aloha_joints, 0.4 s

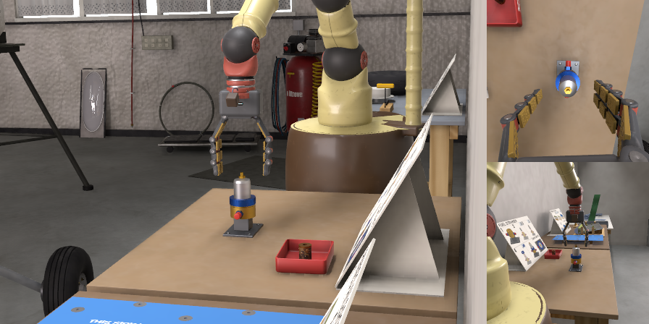R joints -8 28 19 83 0 48 163, 681 96 146, 3 0 -100, 43 -90 1, 97. Torso joints 268. Camera 2122 1166 527, -79 -58 -20, -59 81 -3
[-0.146, 0.486, 0.329, 1.447, 0.001, 0.840, 2.842, 0.74, 0.268]

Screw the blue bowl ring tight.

[-0.148, 0.175, 0.393, 1.715, -0.007, 0.578, 2.761, 0.97, 0.268]
